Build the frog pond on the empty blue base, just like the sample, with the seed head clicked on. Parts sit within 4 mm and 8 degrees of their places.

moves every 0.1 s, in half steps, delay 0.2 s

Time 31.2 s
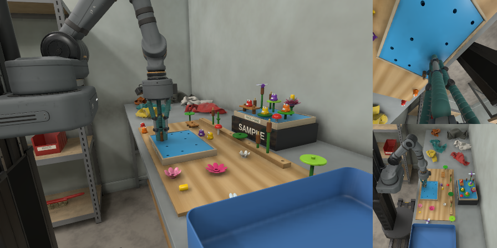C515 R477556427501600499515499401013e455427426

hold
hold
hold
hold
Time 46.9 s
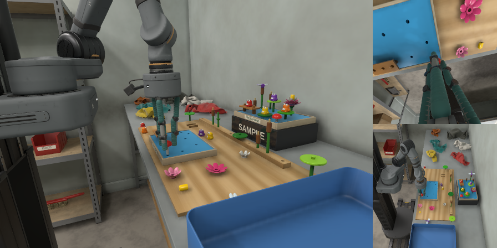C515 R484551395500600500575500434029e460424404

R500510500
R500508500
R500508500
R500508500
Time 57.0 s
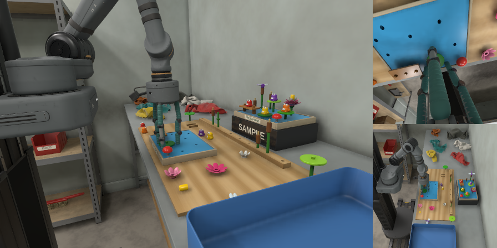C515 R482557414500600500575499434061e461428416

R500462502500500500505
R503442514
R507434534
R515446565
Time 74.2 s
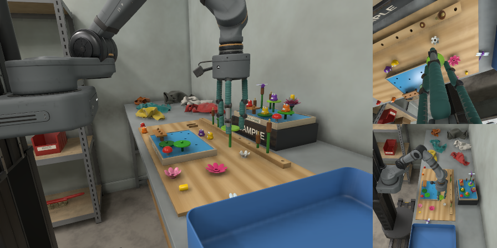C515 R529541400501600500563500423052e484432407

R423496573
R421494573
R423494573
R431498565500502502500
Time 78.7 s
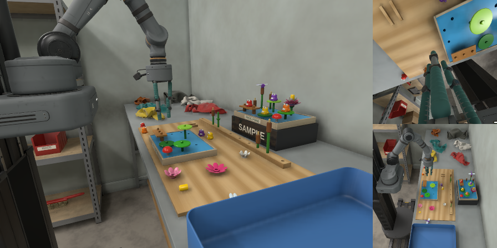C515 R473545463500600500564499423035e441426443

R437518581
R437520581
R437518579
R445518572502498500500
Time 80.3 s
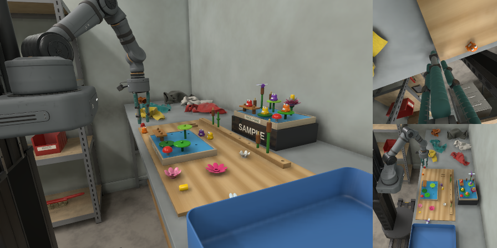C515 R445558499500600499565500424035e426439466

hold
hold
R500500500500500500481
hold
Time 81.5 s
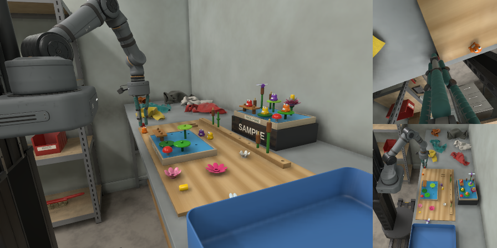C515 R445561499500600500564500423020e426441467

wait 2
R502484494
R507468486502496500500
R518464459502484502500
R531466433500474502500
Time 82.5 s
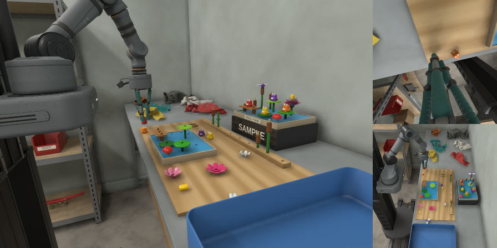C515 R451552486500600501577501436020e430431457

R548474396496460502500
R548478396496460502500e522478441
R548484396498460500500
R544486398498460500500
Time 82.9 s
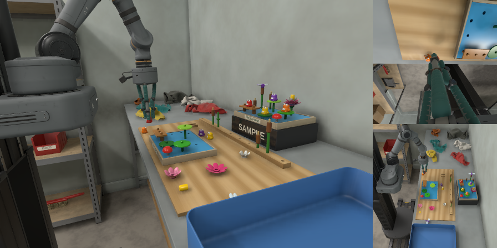C515 R461545464500600501592501461020e435422443

R544490406498464500500
R539496420496470500500e522494463
R526510447496480500500e521508481
R511520474498490498500
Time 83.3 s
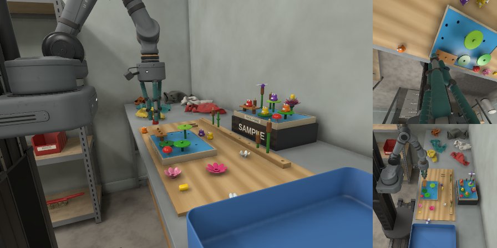C515 R471542442500600501599500489020e441419431

R504516492
hold
R500500500
hold
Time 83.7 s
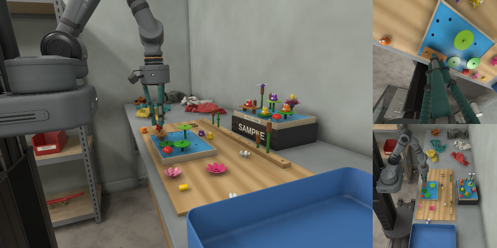C515 R474545434501600500600499499020e445420428

R500500500500498500500
R500502500500492500500
R498502500500486500500
R498502500500490500500
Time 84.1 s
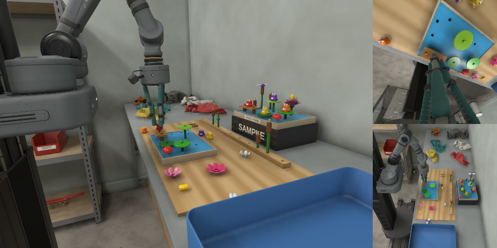C515 R474545434501600500600499499020e445420428

R500500500500496500500
hold
hold
R500502500
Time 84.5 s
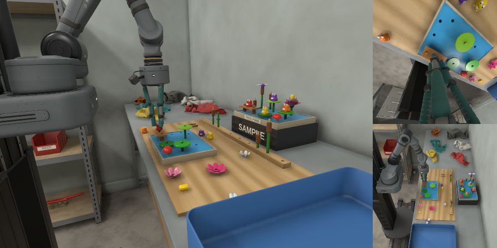C515 R474545434501600500600499506020e445420428

R500504500
R500508500
R500508500
R500508500
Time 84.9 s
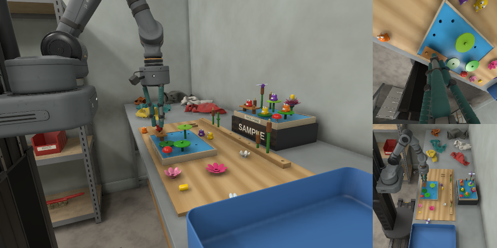C515 R474546434501600500600499506020e445420428

R500508500
R500506500
hold
hold
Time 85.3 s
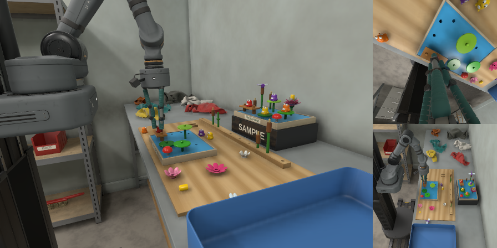C515 R474548434501600500600499506020e447422428

R500502502500500500510
R500502502500500500509
R500502500
hold
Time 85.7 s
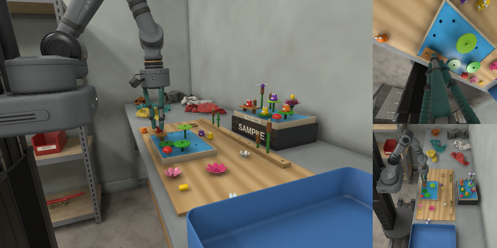C515 R474548435501600500600499506024e447422428

hold
hold
R500484500
R506470502500500502506
R530464505500502502500
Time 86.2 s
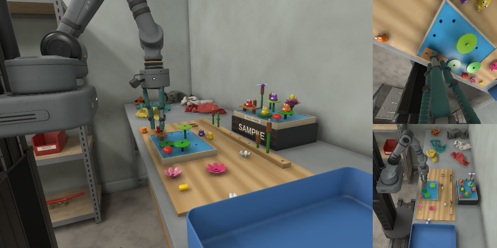C515 R474548434501600500600499506029e447422428

R558468506500504500500
R586478512500508500500
R600486514500508502500
R605496516500508500500
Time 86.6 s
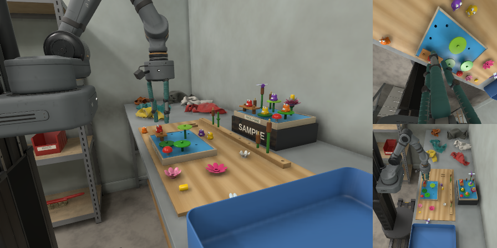C515 R480541435500600500600500504035e446419428

R605508514500510498500
R600528514502510498500
R594544514502508498500
R578552511502506498500
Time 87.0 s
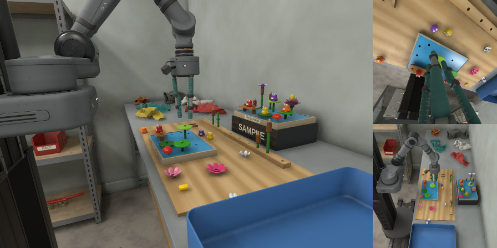C515 R502540438499600499600501497035e462425430

R560548508502504498500
R536540505
R516532503500502498500
R504518500
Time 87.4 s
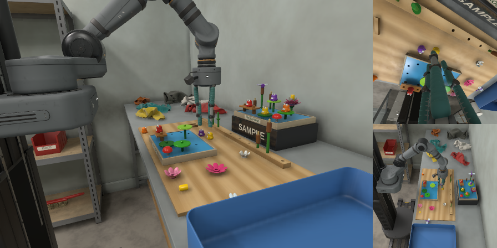C515 R519550441498600499600502493035e479436431

R500506500
hold
hold
R500510500e498514502
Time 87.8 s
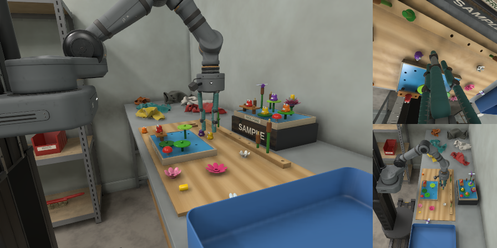C515 R522554441499600499600501492035e482439432

R498522502e502520504
R498526502
R500522500
hold
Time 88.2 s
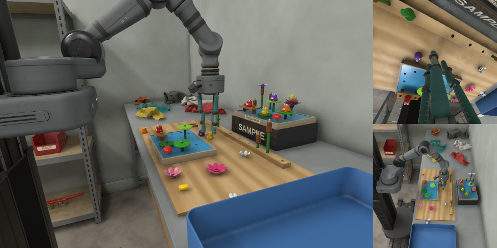C515 R521556441499600500600501492035e481441432

hold
R500500500
R500500500500500500481
hold
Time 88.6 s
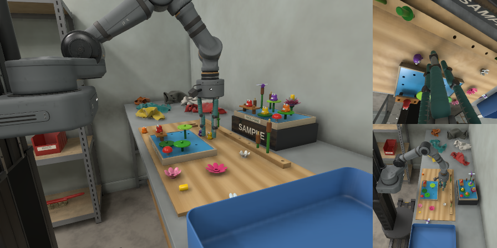C515 R521559441499600499600501492035e482442433

R500500500
hold
hold
hold
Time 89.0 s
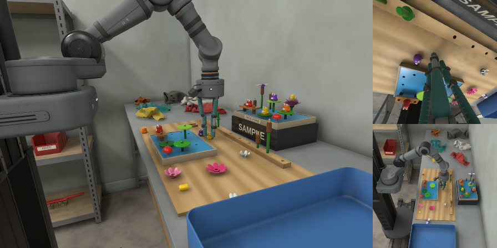C515 R521559441499600499600501492022e482442432

R500500500500500500493
hold
hold
hold
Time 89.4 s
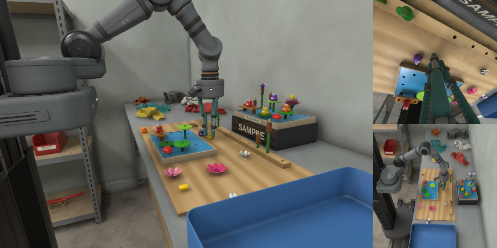C515 R521559441499600499600501492021e482443432

R498486498
R492468496502500498500
R477450485502496498500
R459440472500492500500
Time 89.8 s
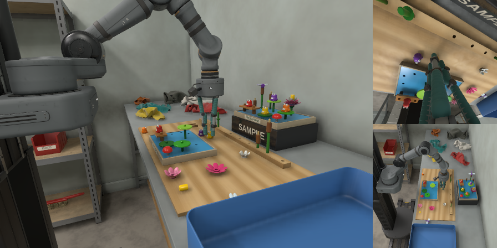C515 R521557441500600500600500492021e482442432

R446434462498490502500
R436436455498488502500
R424452447500486502500
R414476440500486504500
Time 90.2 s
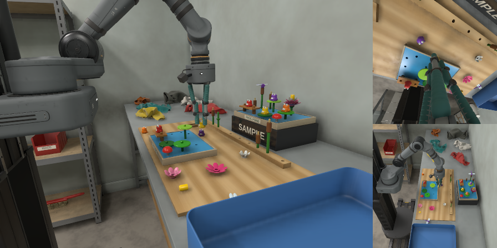C515 R512544434501600500600499498021e471430428

R410502438498484504500
R412520442498484504500
R424528449498486502500
R438532457498490502500e489504482
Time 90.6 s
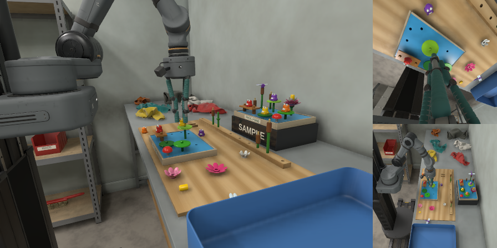C515 R493540422501600501600499509021e457421421

R461532474498494502500e498514490
R482530489
R496518498
R500506500e500506498
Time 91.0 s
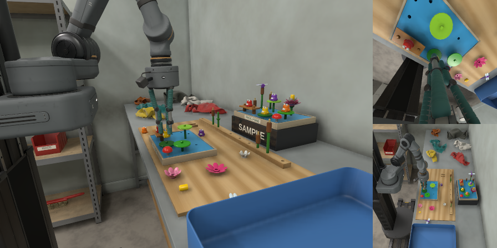C515 R482547414500600501599500516021e454421417

Re496504500
hold
hold
hold
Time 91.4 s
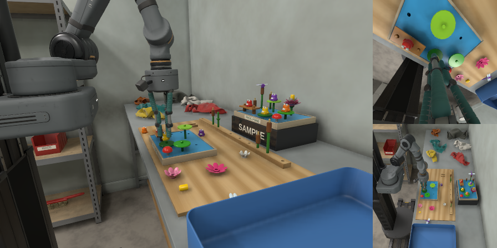C515 R482548414500600500599500516021e455422417

hold
R500500498
R502504498
R502506498
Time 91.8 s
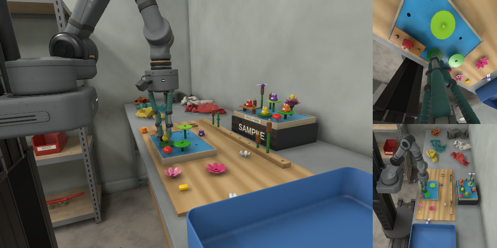C515 R482549414500600500599500516021e455422417

R500508500
R500508500502498500500
R500508500
R500508498500500500500
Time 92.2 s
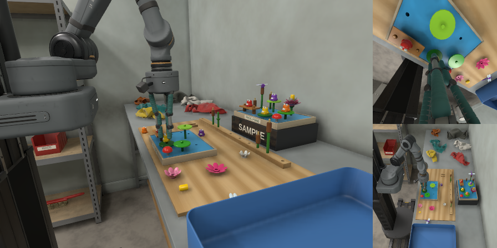C515 R482550414500600500599500516021e456423416

R500508500
hold
R500502500
hold
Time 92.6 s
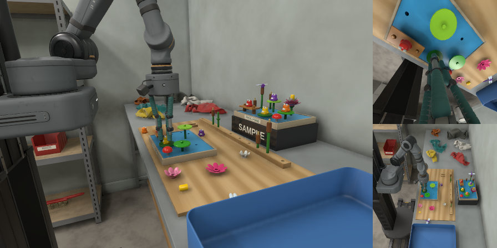C515 R482552414500600501599500516021e458424416

hold
R500500500500500500510
R500500500500500500508
hold
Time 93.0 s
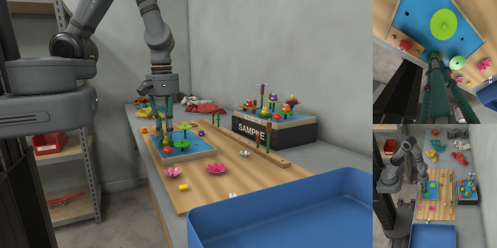C515 R482552414500600501599500516021e458424416

hold
hold
hold
R500484502
R498468504500504500506
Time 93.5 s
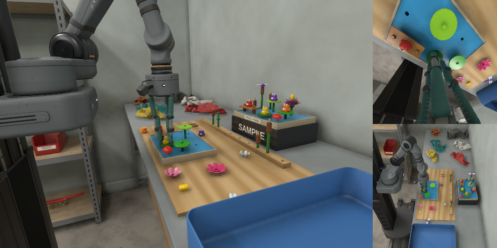C515 R482552414500600501599500516029e458424416

R489468520500522500500
R480474537498544500500
R472482551498558502500
R470488557500566500500
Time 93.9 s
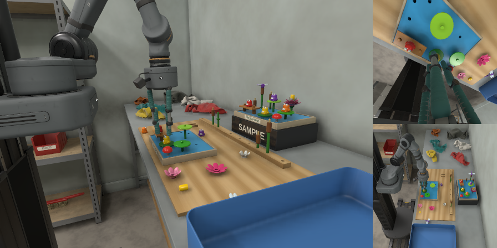C515 R481546417500600501600500505035e453421417

R470492557500568500500
R470494557500568500500
R470494559500568500500
R470496559502568500500
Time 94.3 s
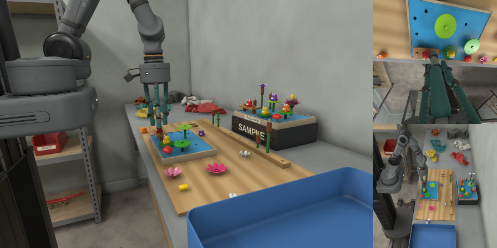C515 R474543429500600500590500457035e445419424

R470498557502568500500
R470500557500568500500
R470504559500568500500
R470506557502568500500
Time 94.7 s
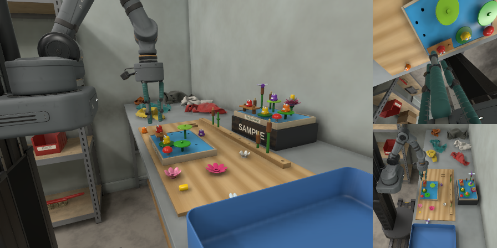C515 R468543442500600500558500418035e438419430

R472510557502568498500
R470514559500568500500e477520531
R470518559500568500500e481522533
R468522557502568498500e489518536
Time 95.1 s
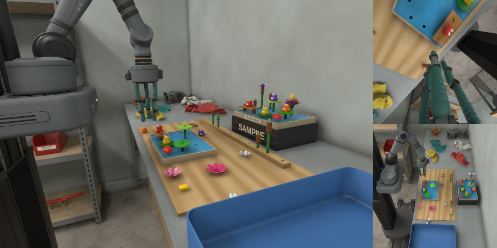C515 R461544454500600499510499401035e434421437

R472524555502566498500e494514538
R476526549502562500500e502516538
R483528533502540502500
R491526516502516502500
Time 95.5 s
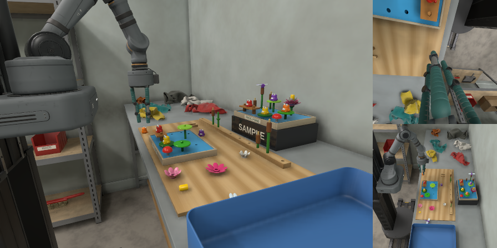C515 R455549467500600499461499408035e431425445

R496516504
R500506500
R500500500
hold
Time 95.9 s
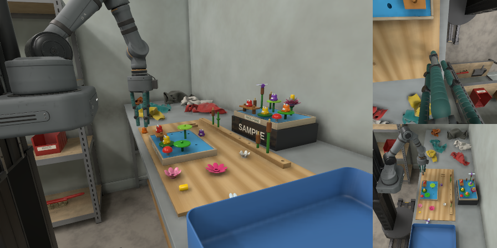C515 R453554470499600500450499414035e432429450

R500502500
R500510502500502500500
R500518502
R500522502
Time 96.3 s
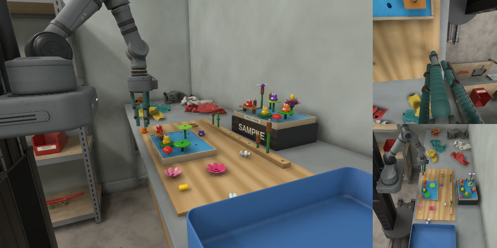C515 R453554470499600500450500414035e433429450

R498520502
R498512500
hold
hold
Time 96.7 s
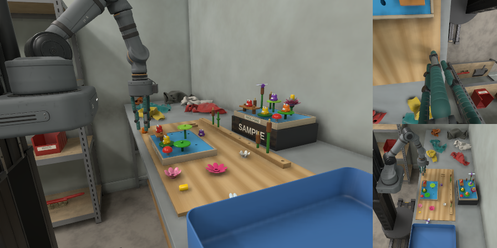C515 R452559470499600500449499414035e434432452

R500500500500500500481
hold
hold
hold
hold
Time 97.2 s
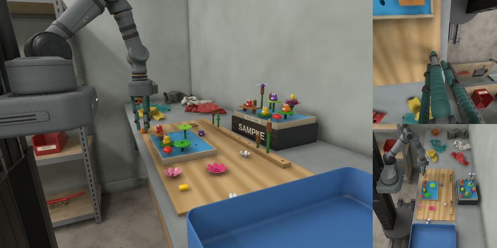C515 R452559470499600500449500414031e435432452

hold
hold
R500500500500500500494
hold
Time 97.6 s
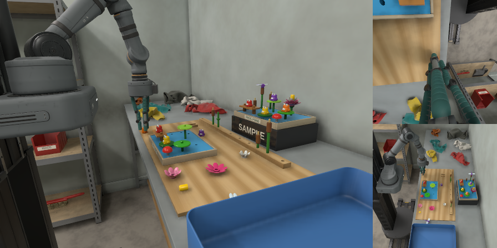C515 R452559470499600500449500414020e435432452

hold
hold
hold
R504484496500498498500
R508468490500492498500
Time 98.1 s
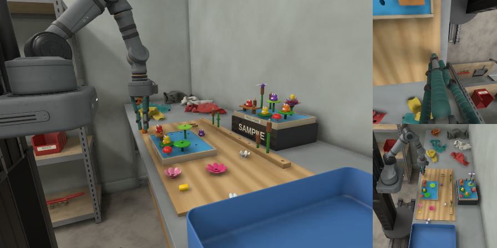C515 R452559470499600500449500414020e435432452

R517458471500470500500
R530456453500446500500
R536456441500434500500
R539458440498432502500
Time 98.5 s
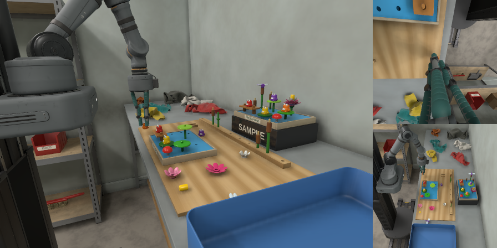C515 R455552466500600501464501407020e433428448

R539460438498432502500
R541464438498432500500
R541470438498432500500
R539478438498432502500
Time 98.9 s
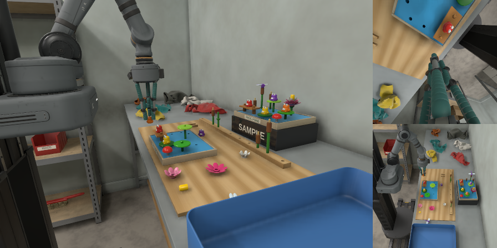C515 R464543453500600501514501401020e436420437

R539486440500432502500e517494469
R539492440500432500500e517498471
R537496439498432498500e523498475
R539500438498430500500e531502475
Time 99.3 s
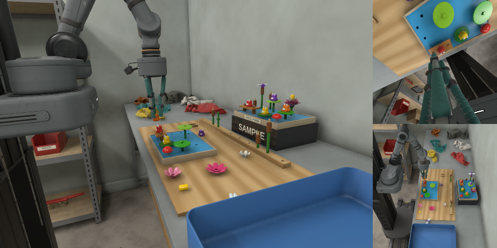C515 R472538439499600501560501420020e439417429

R541504438498432500500
R541506440500432500500
R539506440500430500500
R539506440500432500500
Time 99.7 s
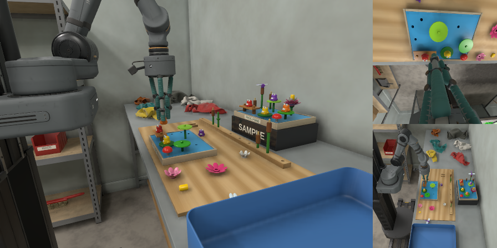C515 R481538426500600500592500461020e445417423

R539506438498432498500
R539508438498432498500
R538510442500432500500
R534512447500436500500
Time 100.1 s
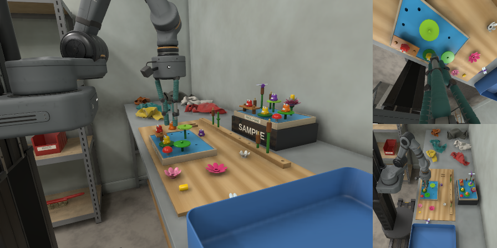C515 R489540412500600500599500511020e454417416

R524520463500458498500
R511524482498482496500
R502516496
hold
